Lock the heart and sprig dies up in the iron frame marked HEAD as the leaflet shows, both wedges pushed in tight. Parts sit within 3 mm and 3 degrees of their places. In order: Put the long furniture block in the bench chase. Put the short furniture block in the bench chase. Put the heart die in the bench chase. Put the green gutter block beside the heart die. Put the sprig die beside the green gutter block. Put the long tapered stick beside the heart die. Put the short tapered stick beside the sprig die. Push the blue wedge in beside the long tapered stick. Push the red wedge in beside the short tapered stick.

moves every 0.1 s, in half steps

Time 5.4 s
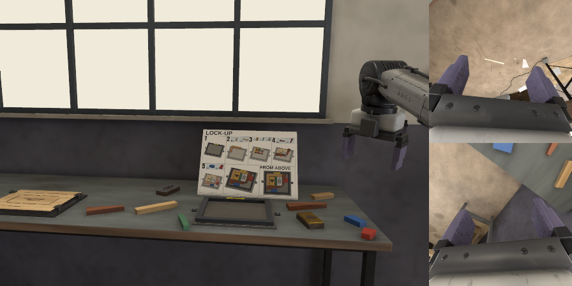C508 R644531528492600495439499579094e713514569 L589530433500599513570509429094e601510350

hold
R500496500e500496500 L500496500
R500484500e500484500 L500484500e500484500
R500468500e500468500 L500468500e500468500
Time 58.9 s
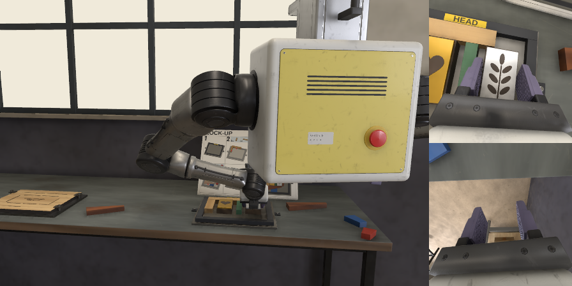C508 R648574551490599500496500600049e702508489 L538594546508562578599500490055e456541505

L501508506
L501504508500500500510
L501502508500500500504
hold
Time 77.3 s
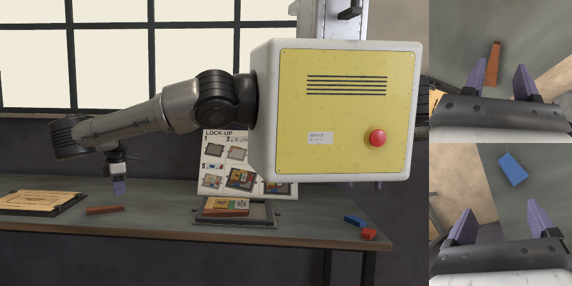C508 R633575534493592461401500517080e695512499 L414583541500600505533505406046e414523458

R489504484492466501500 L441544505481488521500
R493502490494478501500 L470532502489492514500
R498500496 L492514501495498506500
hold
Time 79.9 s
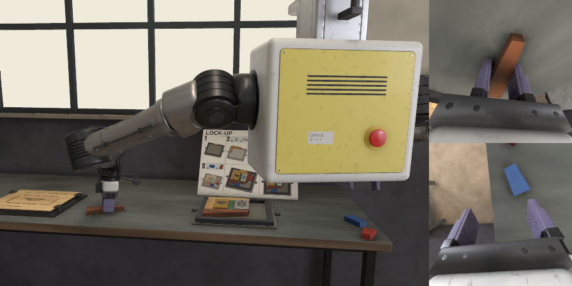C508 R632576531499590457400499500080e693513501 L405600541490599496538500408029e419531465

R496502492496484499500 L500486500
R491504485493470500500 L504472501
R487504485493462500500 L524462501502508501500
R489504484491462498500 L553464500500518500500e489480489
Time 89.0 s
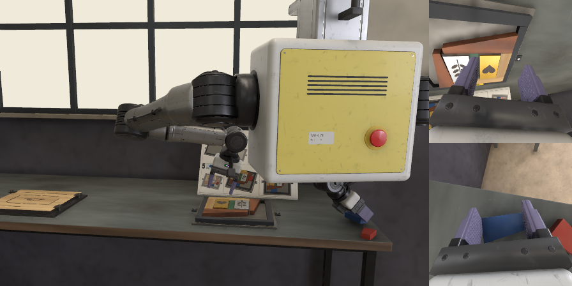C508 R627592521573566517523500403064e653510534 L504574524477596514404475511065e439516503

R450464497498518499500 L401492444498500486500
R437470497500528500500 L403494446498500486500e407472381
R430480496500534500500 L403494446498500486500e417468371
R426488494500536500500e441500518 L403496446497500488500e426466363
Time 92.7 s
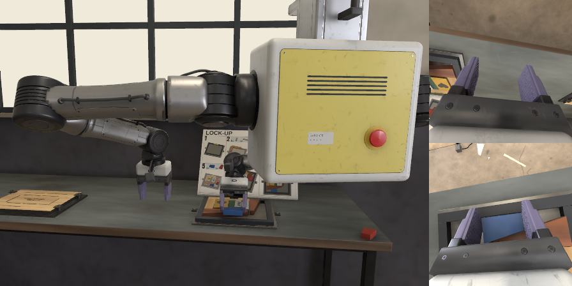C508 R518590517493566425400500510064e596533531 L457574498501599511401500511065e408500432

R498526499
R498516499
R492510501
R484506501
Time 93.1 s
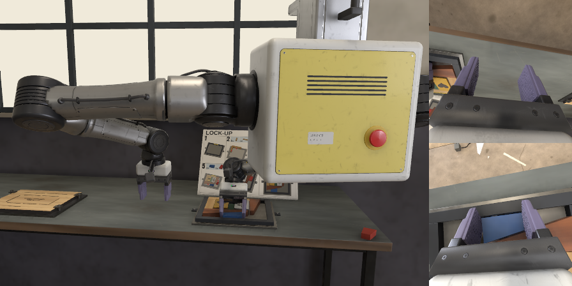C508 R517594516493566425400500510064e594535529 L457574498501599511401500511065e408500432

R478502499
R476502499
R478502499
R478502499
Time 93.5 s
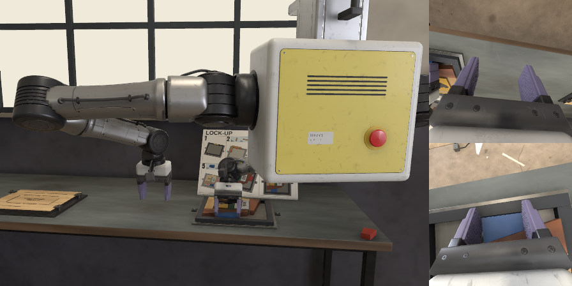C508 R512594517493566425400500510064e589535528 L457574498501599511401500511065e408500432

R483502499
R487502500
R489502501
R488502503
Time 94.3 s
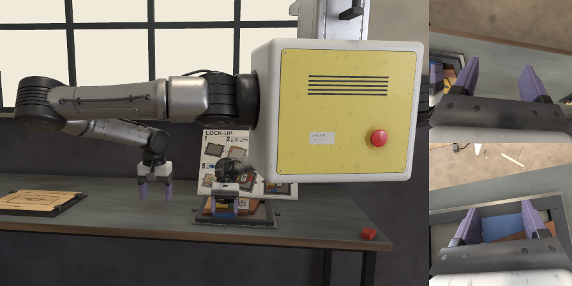C508 R510594516493566425401500510064e586536526 L457574497502599511401500511065e408500433

R499502502500500503507
hold
R499502502500500500500
hold
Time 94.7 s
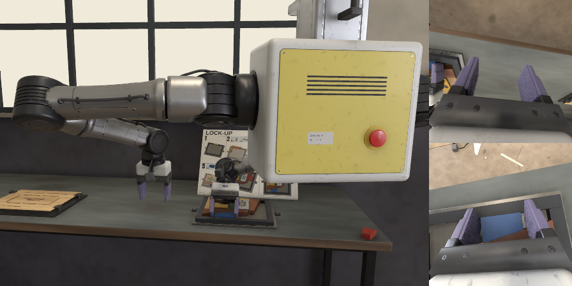C508 R510595517492566425401500510071e586536527 L457574498501599511401500511065e408500432

hold
R501498498
R500480500
R506460499
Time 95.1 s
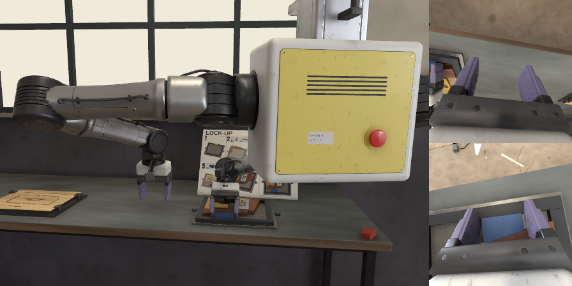C508 R510593516492566425401500510071e587535527 L457574498501599511401500511065e408500432

R525444497502492501500
R550438491503484500494
R579444485503478500500
R600458481503472500500
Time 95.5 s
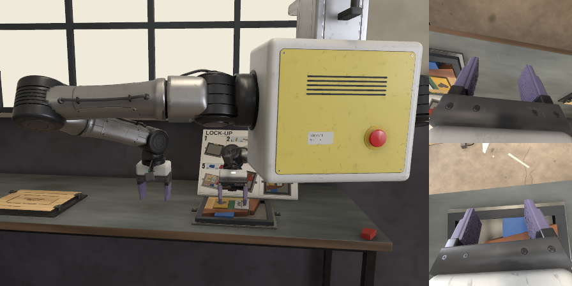C508 R520581515499568426400500501071e597528533 L457574498501599511401500511065e408500432

R611472480504468501500e581464527
R613480478504466501500
R614486477504466501500
R615490478504468501500
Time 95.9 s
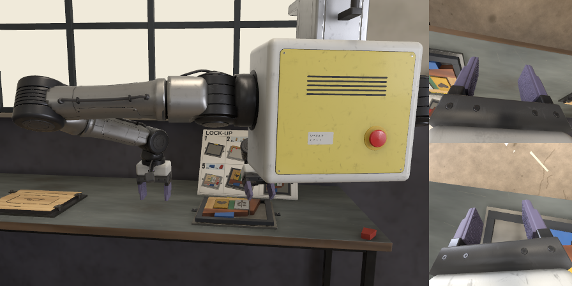C508 R544576510516570431403499477065e615522538 L457574498501599511401500511065e408500432

R617496479504468501500
R617498479504468501500
R615500478504466501500e572474498
R614502479503466500500
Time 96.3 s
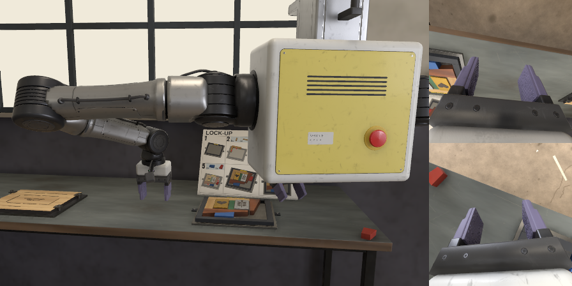C508 R568575505530573439411499455065e632517538 L457574498502599511401500511065e408500432

R614506479504468501500
R616510481504468501500
R614512479503466502500
R613516481503466502500e575488474
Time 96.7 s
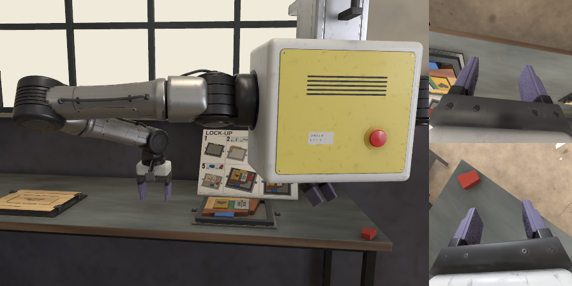C508 R592577501542576450424499435065e649514534 L457574498502599511401500511065e408500432

R610522481503468502500e578486471
R605528482503468502500
R588536484503468502500
R561540489503470502500
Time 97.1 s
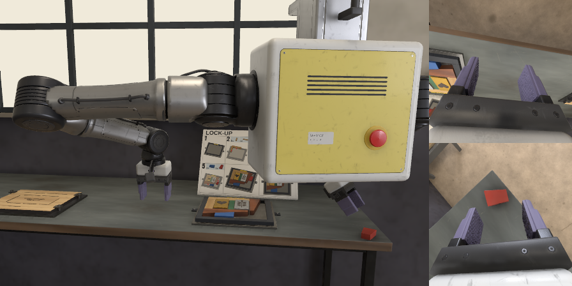C508 R614583497550578463441500419065e664513528 L457574498502599511401500511065e408500432

R531528496502480501500
R510510500
hold
R500500500
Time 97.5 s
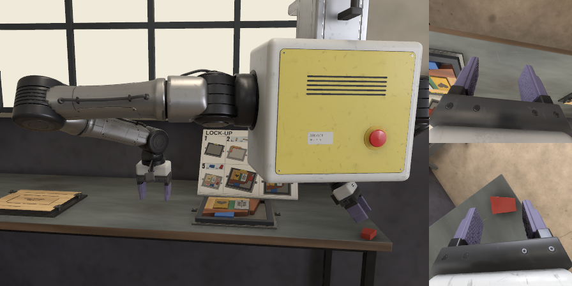C508 R618586497553578468448500414065e666514526 L457574498501599511401500511065e408500432

R501504498
R510518490
R521534483
R521542483500502503500
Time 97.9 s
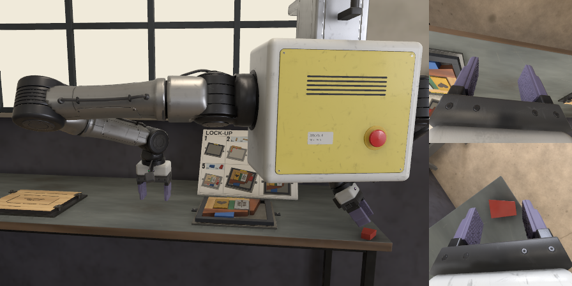C508 R620590495553578468448500414065e667517525 L457574498501599511401500511065e408500432

R513538490
R505528496
R500518500
hold
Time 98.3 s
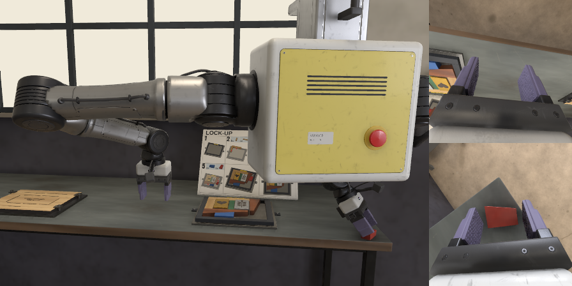C508 R622596493552579467447499415065e668520523 L457574498501599511401500511065e408500432

R500502500
R500500500500500500460
R500500500500500500460
R500500500500500500460
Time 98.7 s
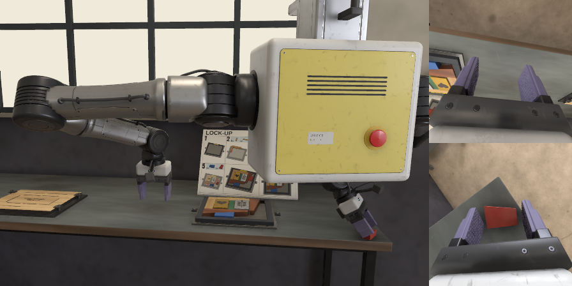C508 R622597493552579467447499415059e668520523 L457574498501599511401500511065e408500432

R500500500500500500460
R500500500500500500460
R500500500500500500490
R500500500500500500490
R500500500500500500490
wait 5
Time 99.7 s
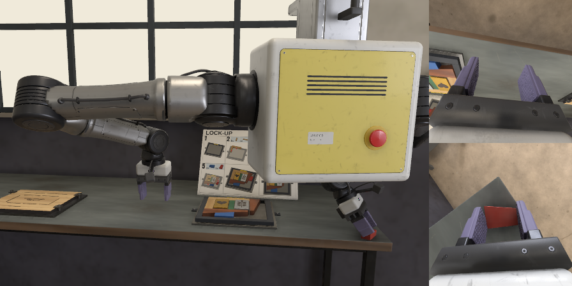C508 R622597493552579467447499415049e668520523 L457574498501599511401500511065e408500432

R500486500
R498472503
R484464511501508498500
R469464514500520500500
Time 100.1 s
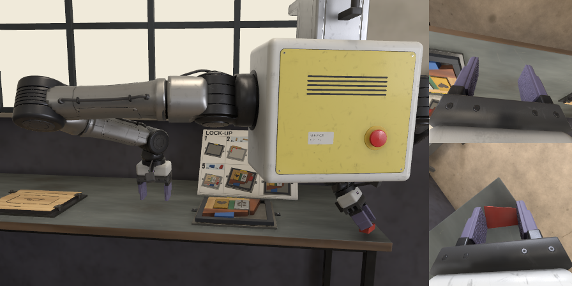C508 R620591495551579466444500417049e668518524 L457574498501599511401500511065e408500432

R460472520500530500500
R460482520500536500500
R461488518500538500500
R461492518500538500500e494496505
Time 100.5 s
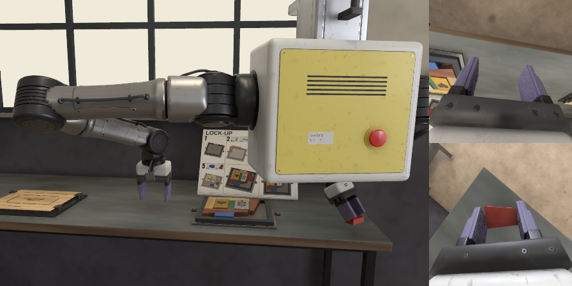C508 R611587499540579454424500435049e667516525 L457574498501599511401500511065e408500432

R460494520500538500500
R459494521499540502500
R459494521499540502500
R459496521500540500500
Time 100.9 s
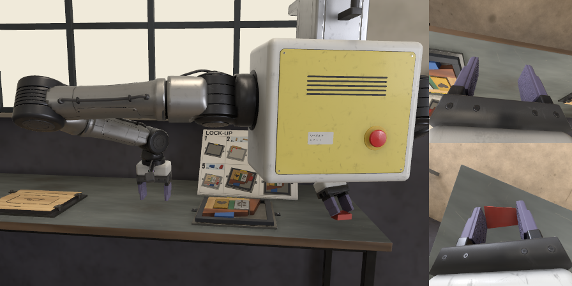C508 R602586503525579444409500459049e666517526 L457574498501599511401500511065e408500432

R459496521500538500500
R459496521500538500500
R459496521500538500500
R457498523500540500500
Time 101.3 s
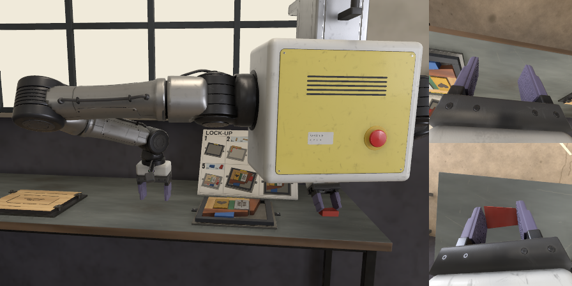C508 R593585508508579439401500487049e665518526 L457574498501599511401500511065e408500432

R457498523500540500500e495500504
R457498523502538501500
R457498523502538501500
R457498523500540500500
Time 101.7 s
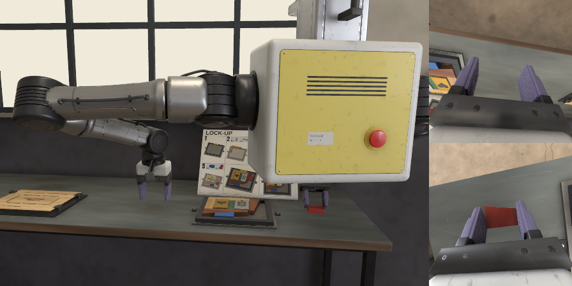C508 R584585513490579439401500516049e664519526 L457574498501599511401500511065e408500432

R457498523500540500500
R458500526500538500500
R458500526500538500500
R458500526502540501500
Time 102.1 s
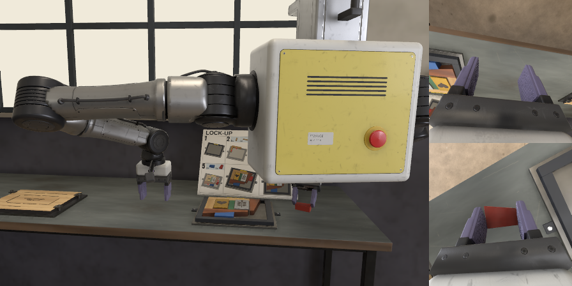C508 R575585518474579445410500543049e662521527 L457574498501599511401500511065e408500432

R459500524502540501500
R459500524499538502500e492500504
R459500527499538502500
R458500528500540500500
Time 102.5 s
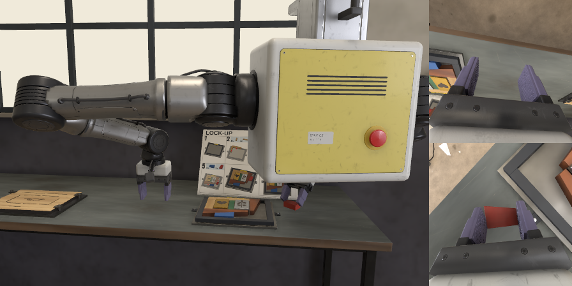C508 R566585523459579454426500567049e661521527 L457574498501599511401500511065e408500432

R459500527500540500500
R459500527502538501500
R459502527502538501500
R459502527500540500500
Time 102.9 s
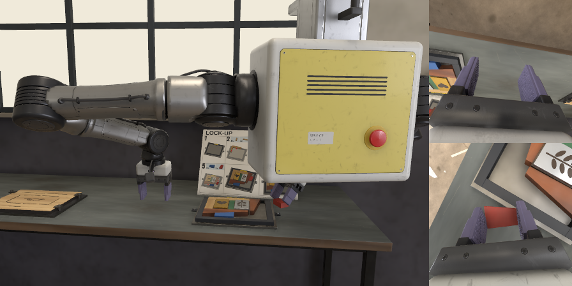C508 R559585528448579466445500584049e658522529 L457574498501599511401500511065e408500432

R461502528500540500500
R461502528500538500500
R462502526500538500500
R466504524500540500500
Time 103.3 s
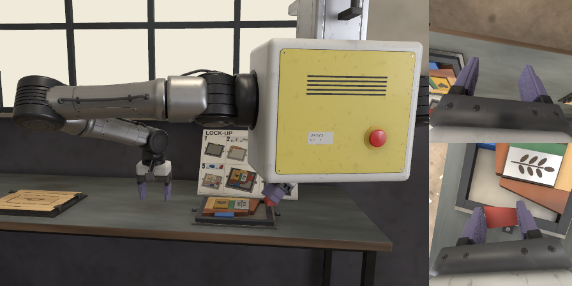C508 R549585535440579484475500597049e653522531 L457574498501599511401500511065e408500432

R469504521500540500500
R473506519500540500500
R477506520500540500500
R482508517500538500500
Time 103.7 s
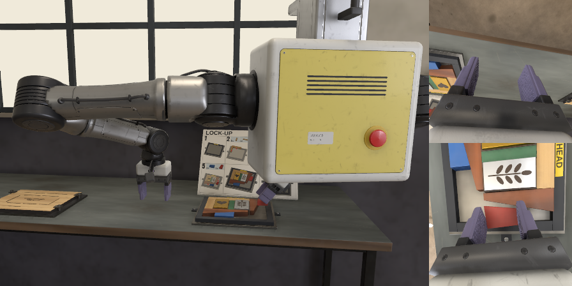C508 R544587539439579502503500600049e650525531 L457574498501599511401500511065e408500432

R490506510500524500500
hold
hold
hold
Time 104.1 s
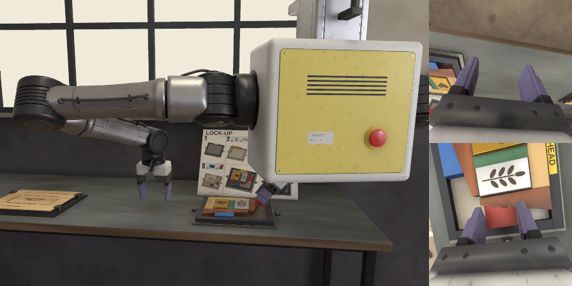C508 R543587540439579507511500599049e649529530 L457574498501599511401500511065e408500432

R501508498e499498502
R502518497e498504499
R501526498e498512496
R501530498e496516495
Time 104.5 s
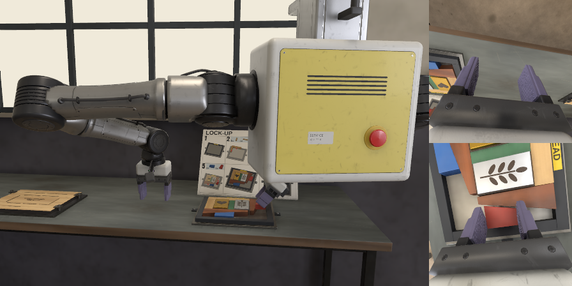C508 R543592540439579507510500599049e649530530 L457574498501599511401500511065e408500432

R501526498
R500518500
R501510508
R504504518
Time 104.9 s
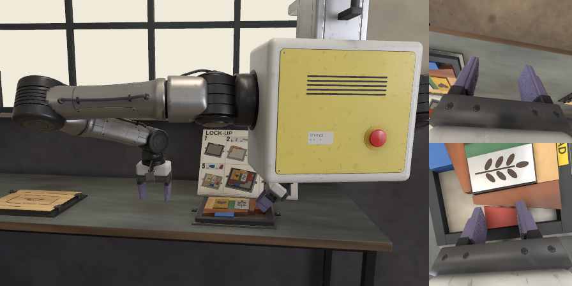C508 R543595540439579506510500599049e648532529 L457574498501599511401500511065e408500432

R505502524
R505502524
R504502521
R505502519
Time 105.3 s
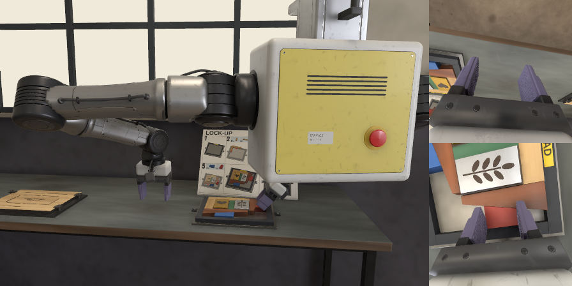C508 R544595545439579507510500599049e648530530 L457574498501599511401500511065e408500432

R503502515
R503502512
R501502511
R502502514
